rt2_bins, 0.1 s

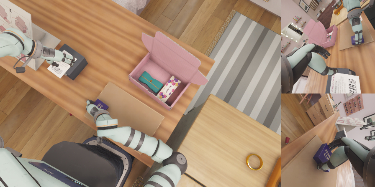R 353 68 25, 32 4 -95, 14 99 9, 58, tips 13 3 105, 18 74 105, 3 74 105. L 436 242 172, 4 -7 -100, -50 86 -8, 46, tips 13 -10 104, 18 -69 105, 3 -69 105. Base. Camera 274 -161 976, 23 9 -97, 45 -89 2

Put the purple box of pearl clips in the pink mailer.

0 128 127 143 128 128 128 117 128 128 128 128 128 128 128 128 128 128 128 128 128 128 128 109 128 128 128 128 128 128 128 128 128 128 128 128
